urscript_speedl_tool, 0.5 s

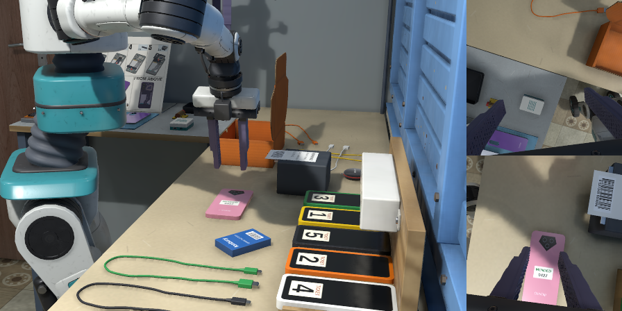R -5 355 1163, 6 97 24, 98 -1 -21, 46. L -36 133 1806, 0 100 0, 24 0 -97, 128. Base. Camera 441, 0 28 96, 100 0 0

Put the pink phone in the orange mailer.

speedl(in_tool([-0.078, 0.012, 0.003, 0.01, 0.01, 0.00]), a=5) # right
rq_move(27) # right
speedl(in_tool([0.000, 0.000, 0.000, 0.00, 0.00, 0.00]), a=5) # left
rq_move(0) # left
set_base([0.000, 0.000, 0.000])
